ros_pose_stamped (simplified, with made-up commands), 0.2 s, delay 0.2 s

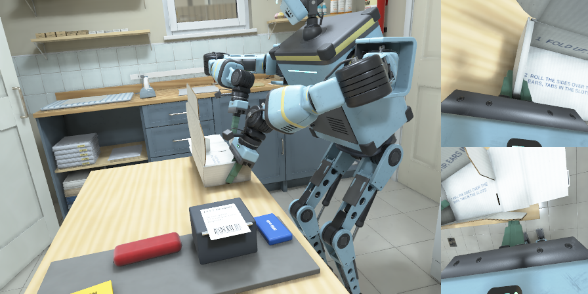R 416 -106 892, 33 13 -94, -14 -97 -19, 0. L 553 145 824, 48 -20 -85, -15 -98 15, 9. Base. Camera 890 986 1220, -34 -89 -31, -92 38 -9
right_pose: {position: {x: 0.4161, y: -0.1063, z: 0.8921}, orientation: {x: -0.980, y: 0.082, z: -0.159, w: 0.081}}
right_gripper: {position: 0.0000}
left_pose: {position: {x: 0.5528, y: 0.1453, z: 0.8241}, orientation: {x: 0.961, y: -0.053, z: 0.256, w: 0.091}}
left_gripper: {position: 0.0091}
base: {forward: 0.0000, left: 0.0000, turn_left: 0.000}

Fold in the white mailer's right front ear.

right_pose: {position: {x: 0.4659, y: -0.1052, z: 0.8878}, orientation: {x: -0.985, y: 0.080, z: -0.127, w: 0.084}}
left_pose: {position: {x: 0.5526, y: 0.1450, z: 0.8247}, orientation: {x: 0.961, y: -0.053, z: 0.256, w: 0.093}}
left_gripper: {position: 0.0000}
